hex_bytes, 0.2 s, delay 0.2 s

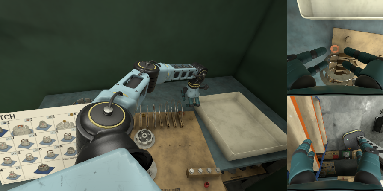R 395 380 -460, -1 100 0, -100 -1 -7, 112, tips 19 -66 131, 19 66 131, -19 66 131, -19 -66 131. L 258 560 555, 1 100 -1, 16 -1 -99, 35, tips 18 25 110, 19 -26 110, -19 -25 109, -19 25 110. Base. Head 67 42. Camera 651, 0 66 75, 100 0 0

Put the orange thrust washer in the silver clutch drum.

8008008008008008000008008008008008008008008008008008008007F980181A800800800B0B800800800800800800800800800800800800800800800800800
